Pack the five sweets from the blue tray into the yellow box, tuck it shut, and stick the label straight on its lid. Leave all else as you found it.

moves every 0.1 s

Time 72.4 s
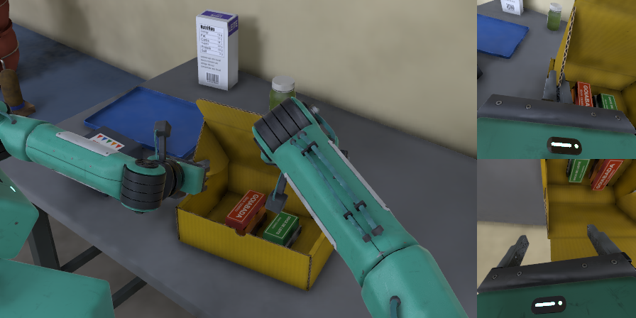C534 R526639454524573563403512523103e544616334 L479671495543537582589498455003e374652495

R490456512481468491500
R489460513481469491500
R489468519481469491500
R489479529482469491500
R490490537482469491500
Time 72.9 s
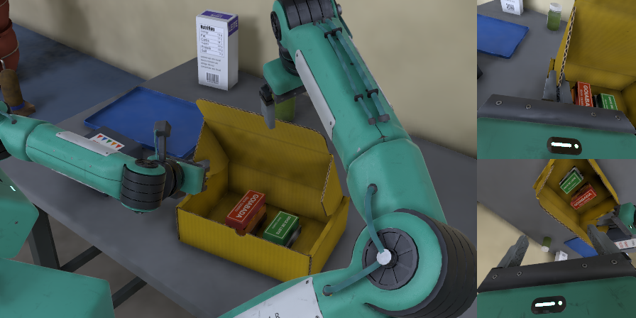C534 R521621462506590543410524464103e538600357 L479671495543537582589498455003e374652495

R489498543481469490500e485484572
R489505544482469491500e492499579
R489513540483472492500e493508572
R491522522486480495500e495508547
R489529497490491500500
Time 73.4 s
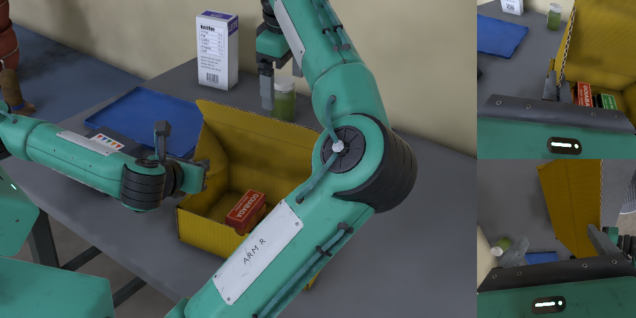C534 R515625486504599510451511414103e532599392 L479672496543537582589498455003e374651495

R490534482490498504500
R491537480487500507500
R493540487485500508500
R496544495484501508500
R500541502485501508500
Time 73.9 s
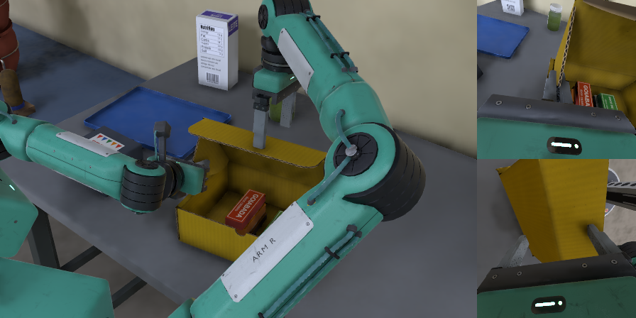C534 R511645478491598484453481414104e537605397 L479672495542537583589498455003e374651495

R502535507486500507500
R503528508488500506500
R502519507491501505500
R501510504494501503500
R500504502
